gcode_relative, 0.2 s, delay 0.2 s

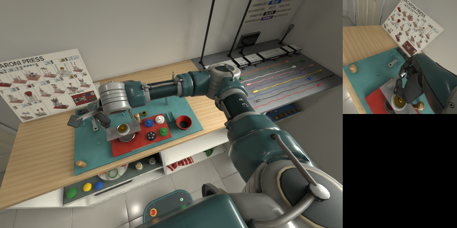R 463 131 192, -6 20 -98, 87 49 5, 4, tips 17 33 106, 19 60 108, 6 45 63, -10 43 56, -22 42 51. Base. Camera 121 -28 642, 53 -20 -83, -36 -93 0

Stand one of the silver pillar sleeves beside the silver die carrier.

G91 G1 X0.0 Y0.0 Z0.0 A0.0 B0.0 C0.0 S0.0
